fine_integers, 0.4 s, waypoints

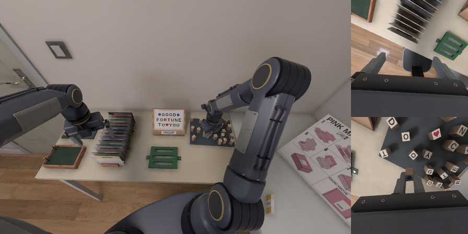R 414 -353 88, 0 0 -100, 18 -98 0, 16. L 445 165 276, 0 0 -100, 0 -100 0, 110. Base. Camera 45 -27 777, 61 -22 -76, -34 -94 0
41393,-35338,8805,-31262,-2901,-29,1587,44451,16505,27564,-31400,-1,32,11000,0,0,0

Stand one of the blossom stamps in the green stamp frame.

43125,-22117,10666,-29772,-9998,5,0,44482,16519,27553,-31398,0,10,11000,-1,3,2
